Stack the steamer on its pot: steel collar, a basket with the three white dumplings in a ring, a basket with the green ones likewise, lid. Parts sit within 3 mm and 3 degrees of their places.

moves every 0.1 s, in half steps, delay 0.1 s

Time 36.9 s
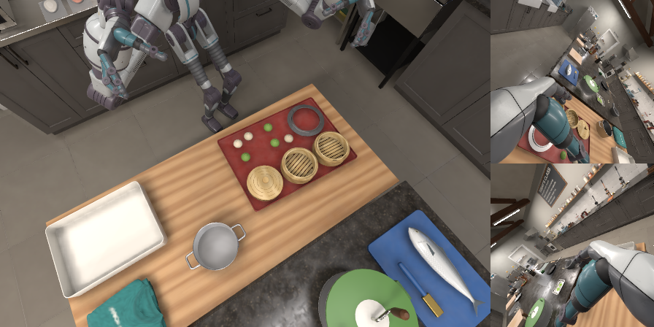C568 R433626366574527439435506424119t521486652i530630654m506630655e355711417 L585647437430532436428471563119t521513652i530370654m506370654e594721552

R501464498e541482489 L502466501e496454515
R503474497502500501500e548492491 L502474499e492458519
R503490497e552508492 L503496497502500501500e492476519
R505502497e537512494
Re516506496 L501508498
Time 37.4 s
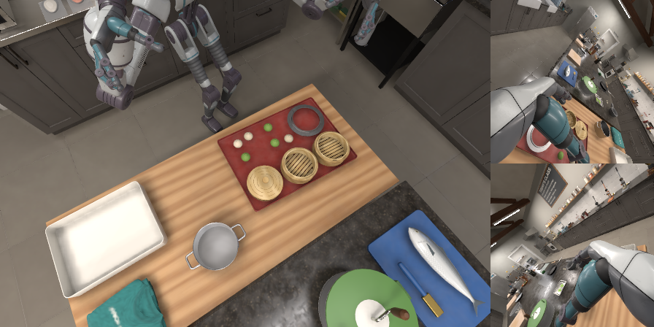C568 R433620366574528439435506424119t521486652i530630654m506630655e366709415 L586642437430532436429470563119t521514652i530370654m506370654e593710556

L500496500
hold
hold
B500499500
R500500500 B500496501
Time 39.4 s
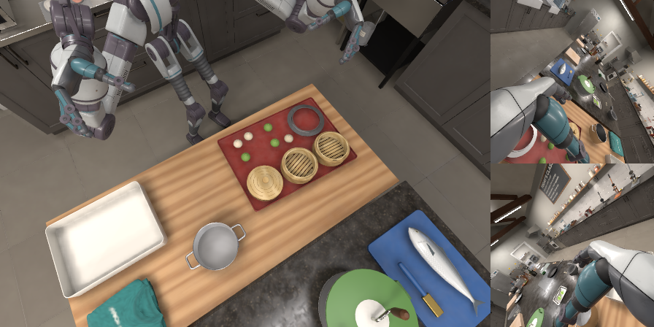C568 R420620332577528443439506421119t521486652i530630654m506630655e352710379 L568642410434532433425470559119t521514652i530370654m506370654e570710532

B504461507
B504462506
B504463506
B504465506
B504467506
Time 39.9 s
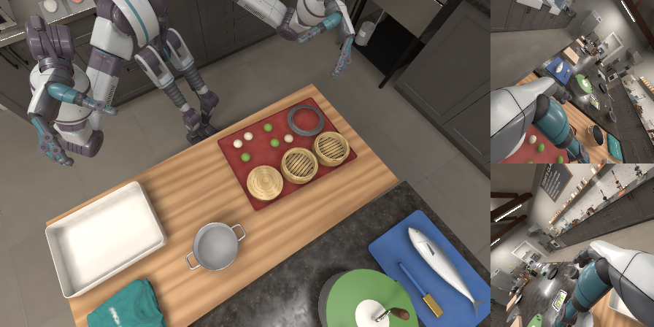C568 R413620315579528445441506419119t521486652i530630654m506630655e344710360 L559642397435532431424470558119t521514652i530370654m506370654e558710518

B503469506
B503472505
B503475505
B502478504
B502481503
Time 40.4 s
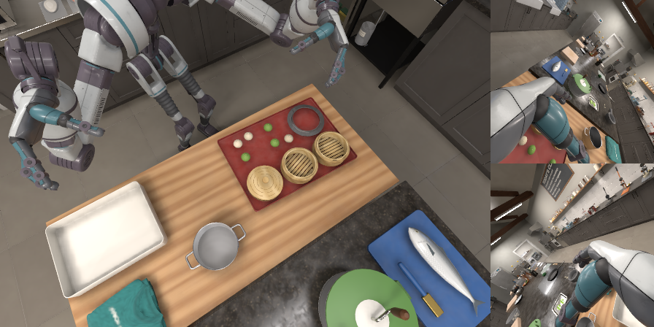C568 R408620302580528446443506418119t521486652i530630654m506630655e339710345 L553642387437532430423470556119t521514652i530370654m506370654e549710507

B502485502
B501489502
B500493502
hold
hold
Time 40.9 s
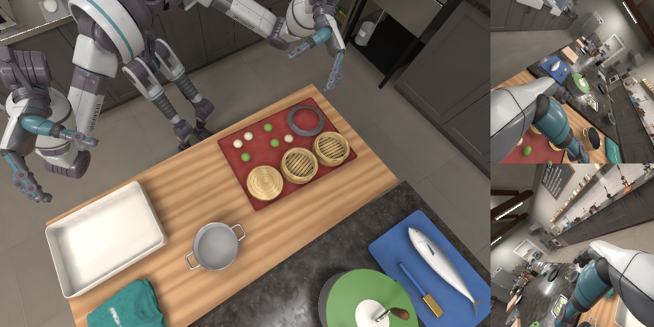C568 R407620296580528447444506418119t521486652i530630654m506630655e336710338 L550642382437532429422470555119t521514652i530370654m506370654e545710502

hold
hold
hold
hold
hold
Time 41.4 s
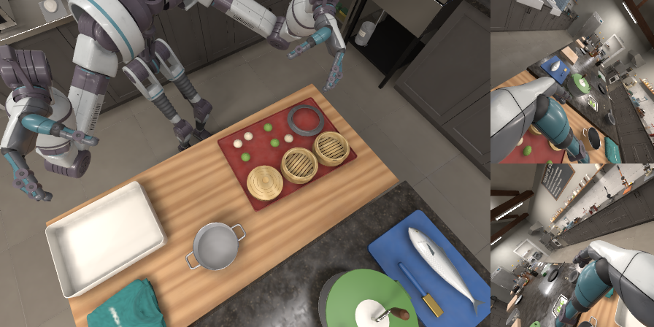C568 R407620297580528447443506418119t521486652i530630654m506630655e336710338 L551642383437532429422470556119t521514652i530370654m506370654e545710503

hold
hold
R531514493t500503501i500497501m500497500 L519500516500498500500
R562528486t500506501i500494501m500493500 L540500534500494500500
R587538488t500509501i500491501m500490500 L561502553500488500500
R599542495t500511501i500490500m500489500 L571502564500486500500
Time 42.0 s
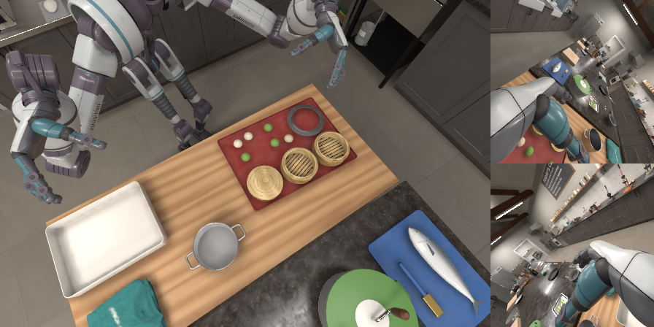C568 R413623295580528447444506418117t521489653i530627655m506627654e337710338 L554642386438532428421470554119t521514652i530370654m506370654e546710505

R605544502t500511500i500490500m500489500e507486488 L572500573500484500500
R602542509t500511500i500490500m500489500 L570498576500482500500
R600540515t500510500i500489500m500489500 L568498577500480500500
R601540522501498503500t500510500i500489500m500489500 L565500578500480500500
R601540528503496508500t500511500i500489500m500489500 L564502580500480500500
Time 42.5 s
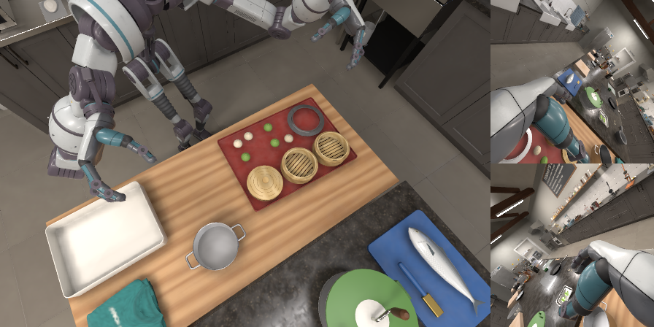C568 R439634296580527447443506418084t522506653i530610655m506610654e340706334 L573642404450532419414470541119t521514652i530370654m506370654e547710521

R599538532505494513500t500510500i500490500m500489500 L561500583500480500500
R597536537508492518500t500509500i500489500m500489500 L557500584500482500500
R596536539509492521500t500509500i500489500m500489500 L553500582500482500500
R596536541509492521500t500509500i500495500m500495500e602492479 L546502573500486500500
R593534542509490521500t500509500i500495500m500495500e583470478 L537502563500490500500
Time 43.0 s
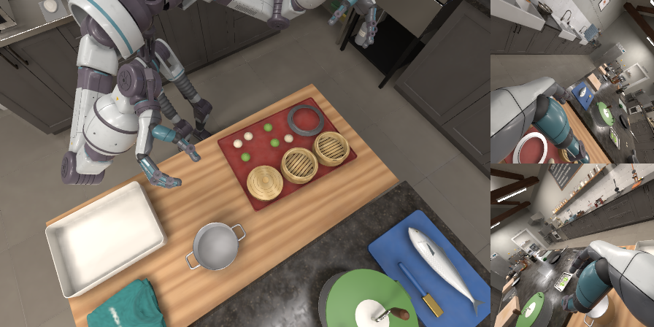C568 R465645306578540452446503416052t522520654i530593655m506593655e361702326 L589642426465532412408470526119t521514652i530370654m506370654e545710538

R579528539508490518500t500501500i500496500m500498500e538424466 L527500545500492500500
R562524534507492516500t501510498i500488498m500493499e505392461 L516500530
R550522527507494516500t500501500i500498500m500498500e502390464 L509498521
R550520527508492516500t500505499i500498499e513398473 L507498516500498500500
R553524530510492517500t499498501i500504501e524408479
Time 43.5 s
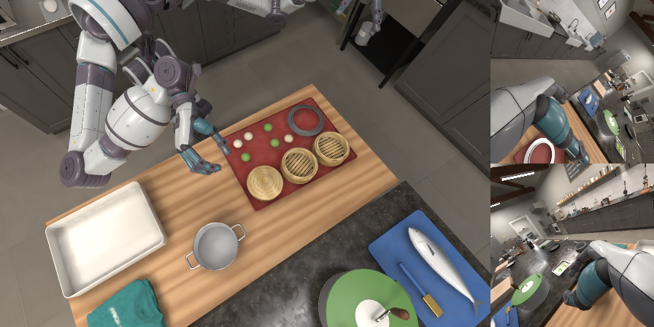C568 R485653316573554458451499413033t522531653i530582654m506586654e372683318 L596642438470532410407471520119t521514652i530370654m506370654e543710546

R556522532508492516500e533416483
R559526535510492517500e546422488
R568530541511490522500i500501500e561424493
R575532548512488524500e578424499
R581540555513488527500e591438505
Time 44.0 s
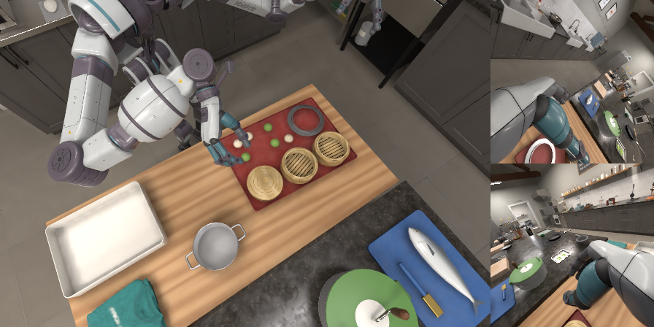C568 R500661325565568467457497410037t521529654i530586655m506587654e384661314 L597642438471532410406470519119t521514652i530370654m506370654e543710547

R585540556512488529500e602448514
R587542557512488529500e605458519
R584544558512488529500e603468523
R582550559512488529500e601462528
R581548561511490526500e596440535
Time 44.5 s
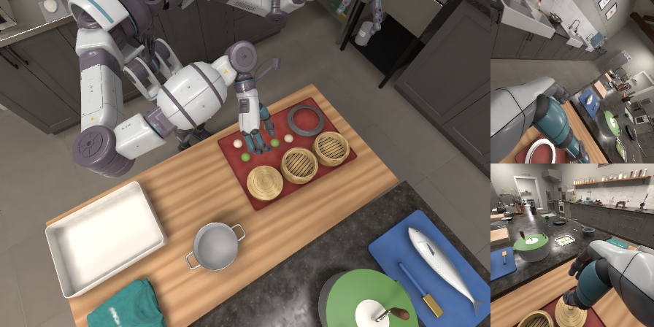C568 R521673341547586480467497406037t521529654i530587655m506587654e411648318 L597643438471532410407470519119t521514652i530370654m506370654e543710547

R581548561511490526500e593424542
R578552562511490526500e594420551
R576556561512490524500e589428556
R575556559511490522500e590432565
R574560558511490522500e593460568 L500500500
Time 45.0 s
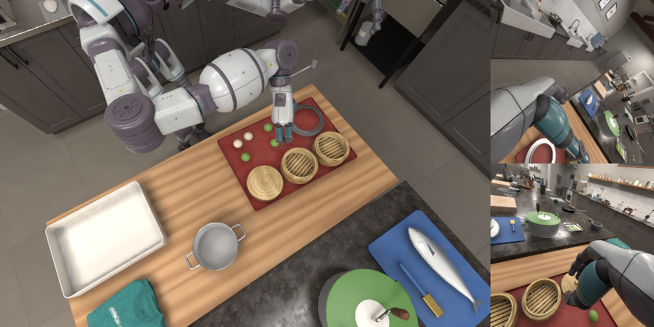C568 R541688357526596492476498403037t521529654i530587655m506587654e436630331 L597642439471532410406470519119t521514652i530370654m506370654e543710547

R572564557509490521500e591502563
R567572558509490521500e588532560
R564576554508492518500
R562574554507494514500
R557580551504496510500
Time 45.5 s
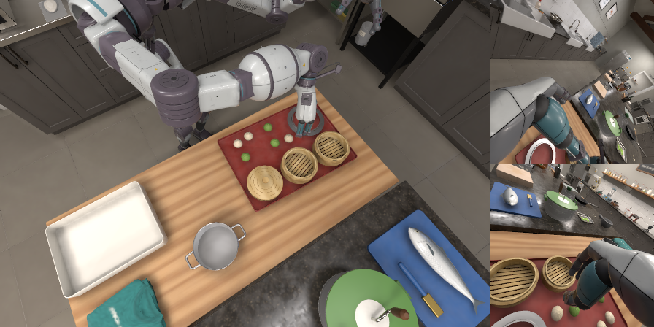C568 R559706373506600501483502401037t521529654i530587655m506587654e460630348 L597642438471532410407470519119t521514652i530370654m506370654e543710547

R548576546502496505500e558548554
R540570540e541540543
R531558530e533534535
R521546522
R511522511
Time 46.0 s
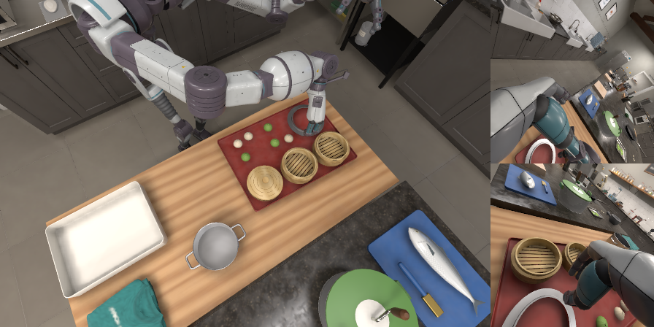C568 R571724384500600503486503401037t521529654i530587655m506587654e474642362 L597642439471532410407470519119t521514652i530370654m506370654e543710547

hold
hold
hold
R492520503
R486542507500502500500
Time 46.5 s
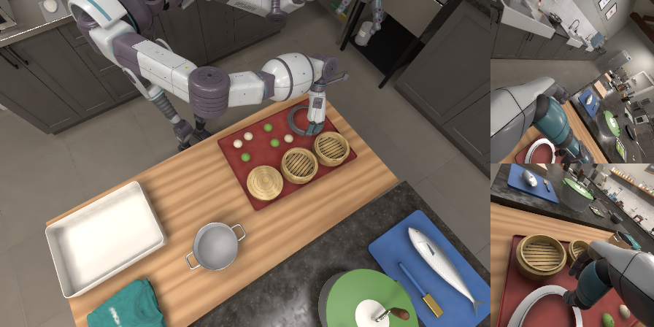C568 R572727386501600503486503401037t521529654i530587655m506587654e476644363 L596642438471532410407470519119t521514652i530370654m506370654e543710547

R489556506
R497552503
R499550502e504524506
R500540500e504516506
R500522500
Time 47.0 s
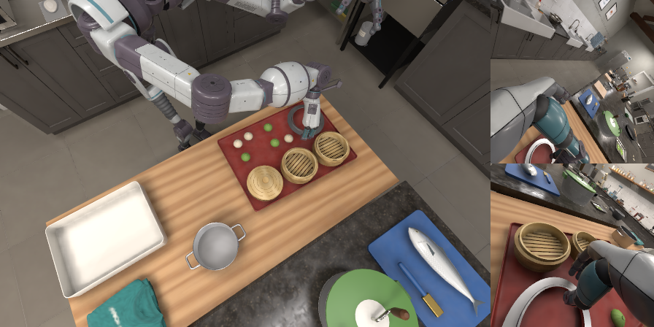C568 R570740387500600503485503401037t521529654i530587655m506587654e476652363 L597642438471532410407470519119t521514652i530370654m506370654e543710547

hold
hold
R500500500
hold
R500502500
R500506500
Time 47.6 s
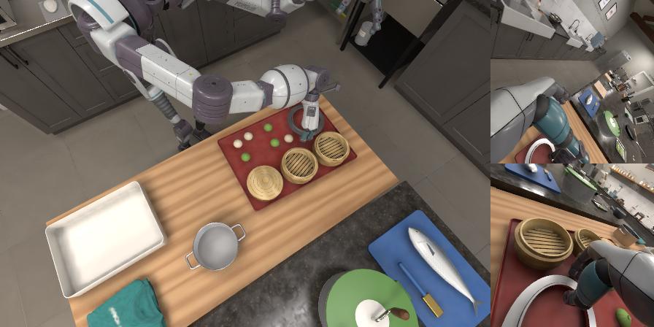C568 R570743387501600503485504401037t521529654i530587655m506587654e476653364 L597642438471532410407470519119t521514652i530370654m506370654e543710547

R499510502
R499512502
R502512501
R500500500
hold
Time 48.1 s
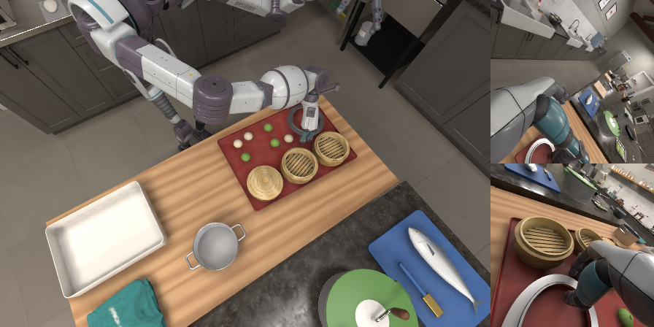C568 R570744387501600503485503401037t521529654i530586654m506587654e476654364 L596642439471532410406470519119t521514652i530370654m506370654e543710547

hold
hold
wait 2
Rt500504500i500497500m500497500
Rt500508500i500494500m500494500
Rt500511500i500491500m500491500
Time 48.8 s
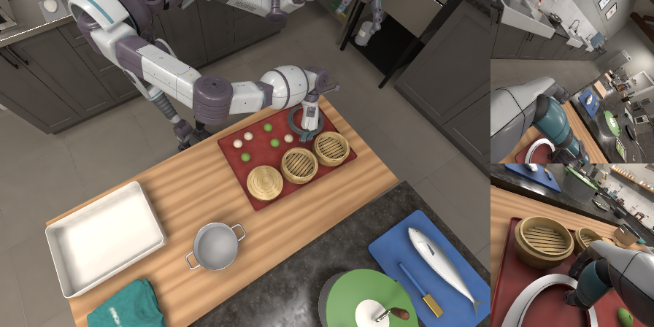C568 R570744387501600503485503401036t521529654i530586655m506586654e476654364 L597642439471532410407470519119t521514652i530370654m506370654e543710547

Rt500512500i500489500m500489500
Rt500505500i500499500m500495500
Rt500502499i500498499m500500499
Rt501510496i500495498m500498498
Rt502516495i500489497m500496498
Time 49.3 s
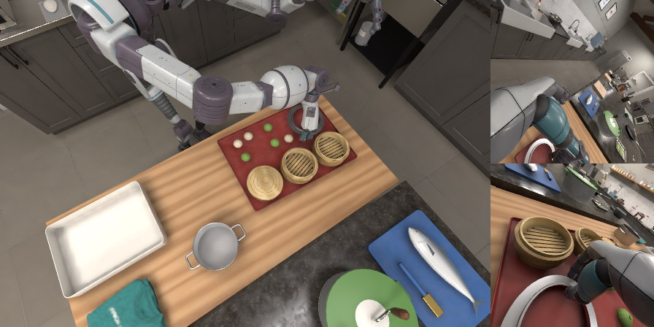C568 R570744387501600503485503401020t521538654i530579655m506579655e476654364 L597642438471532410407470519119t521514652i530370654m506370654e543710547

Rt502519494i500488496m500494498
hold
R500502500m500494498
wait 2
R500502500
hold
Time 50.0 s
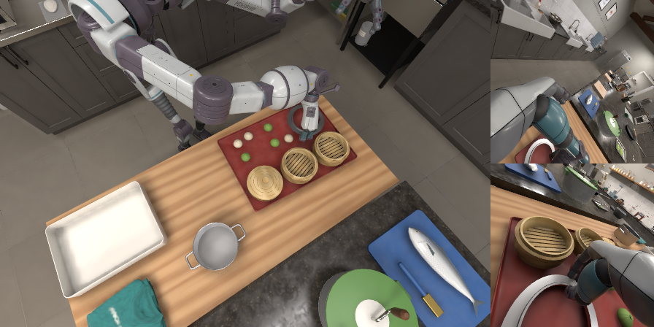C568 R570744387501600503485503401018t522540653i530578654m505578654e476654364 L597642439471532410407470519119t521514652i530370654m506370654e543710547

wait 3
R500468500
R499436497
R497406492501498498500e487442484
R490398487e482438480
R485392474502498501500e471438471
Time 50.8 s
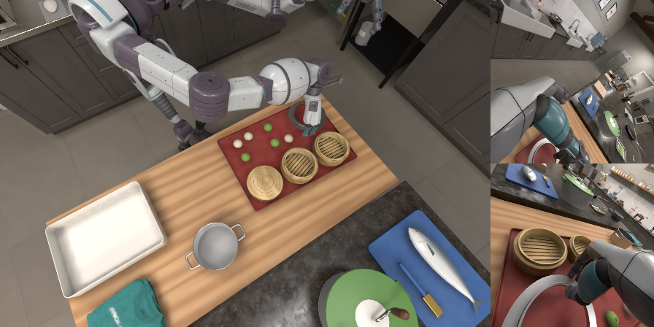C568 R570730386501600503486503401018t522539653i530578654m505578654e475648362 L597642438471532410407470520119t521514652i530370654m506370654e543710547

R476402462e461444463
R468410446e452450454
R461422437502498501500e445456449
R454434427e438460446
R450446421502498501500e430468443
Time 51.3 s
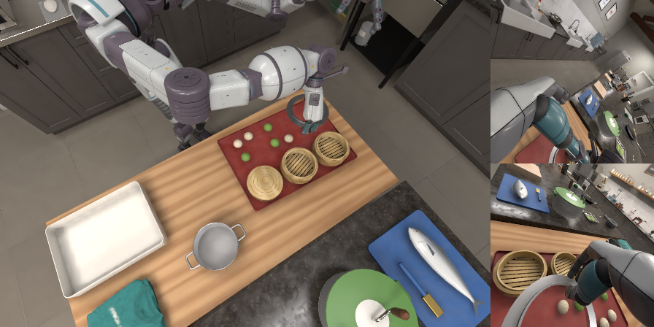C568 R562706373501600504487504401018t522539653i530578654m505578654e464633351 L597642438471532410407470520119t521514652i530370654m506370654e543710547

R446458415e428474445
R444468410504498502500e425480446
R445474408e422482449
R443480407e421492450
R442488409502498501500e421494455
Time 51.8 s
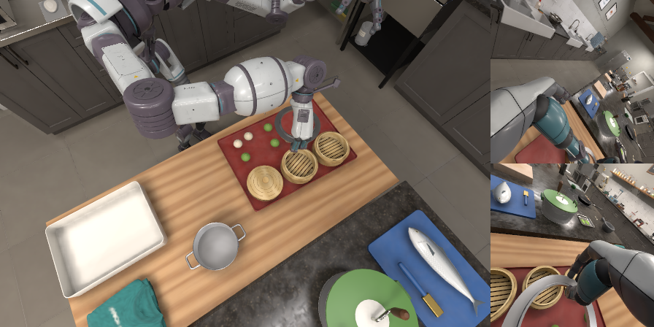C568 R547697350501600505489506401018t522539653i530578654m505578654e445626337 L597642438471532410407470520119t521514652i530370654m506370654e543710547

R442494409e422500458
R442496409503498499500e419500460
R441506407e423512462
R443496406e424500469
R438512408502498501500e426514470
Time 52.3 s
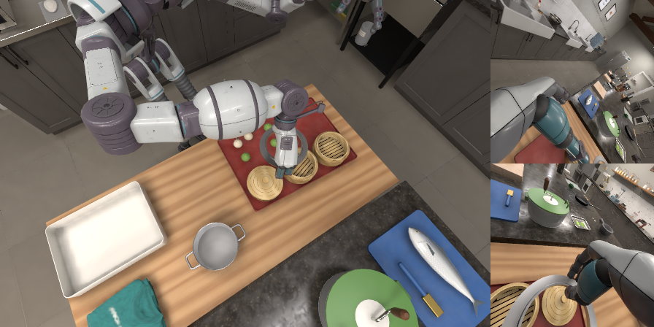C568 R532696326501600507490507401018t522540653i530578654m505578654e424626326 L597642439471532410406471519119t521514652i530370654m506370654e543710547

R443500407e426508474
R440508409e429512478
R442510409e432512481
R443510407503498499500e433512484
R440514409e437516485
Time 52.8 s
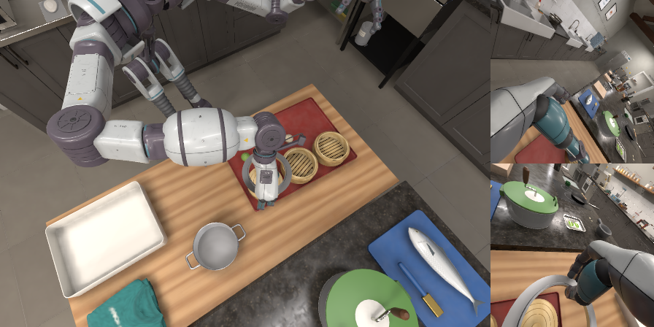C568 R517698301501600508491508401018t522539653i530578654m505578654e405629319 L597642439471532410406470519119t521514652i530370654m506370654e543710547

R441510407e440512488
R440514409500498500500t501518494i499489497e444516490
R442512409e449512492
R442512409e453514494
R443510408501498498500e455516494
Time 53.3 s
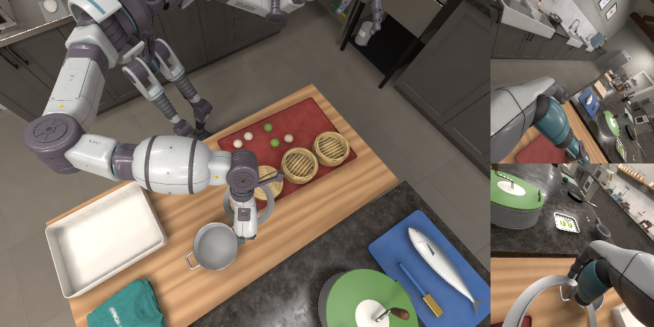C568 R502702277500600509493509401018t521539653i529578654m505578654e390633316 L597643438471532410407470519119t521514652i530370654m506370654e543710547

R442510409e458512496
R439512410e462510498
R445508417e473510498
R455504425e477512499
R465504443e483510500
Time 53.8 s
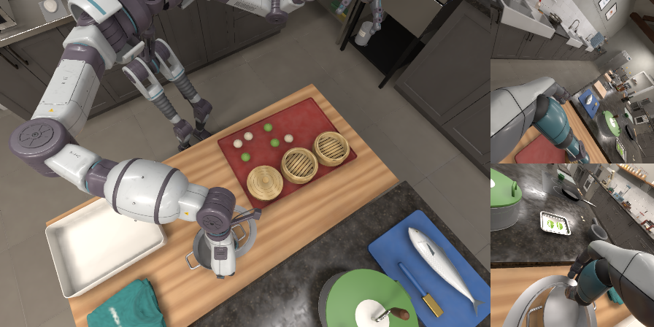C568 R487704253501600510494510401018t521539653i529578654m505578654e380636315 L596642438471532410406470519119t521514652i530370654m506370654e543710547

R470504457500500500500e487506499
R486498477e494502500
R495498491e500498500
hold
hold
